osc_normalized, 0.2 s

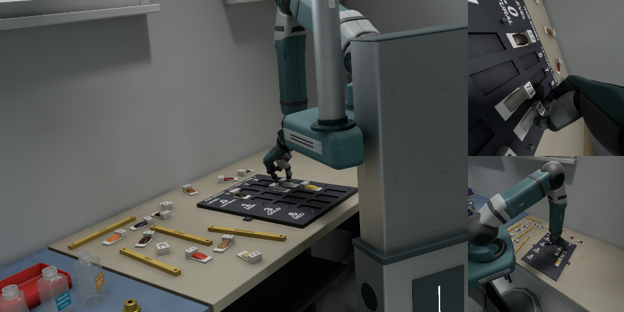R 537 35 29, 18 -35 -92, 83 56 -6, 15, tips 14 26 125, 15 66 125, 7 44 68. Base. Camera -1019 707 582, 92 -30 -26, -34 -93 -11

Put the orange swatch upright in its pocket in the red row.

[0.000, 0.001, 0.011, 0.000, 0.000, 0.000, 0.70, 0.005, 0.007, -0.006, 0.000, 0.000, 0.000, 0.000, -0.001, 0.008, 0.000, 0.000, 0.000]
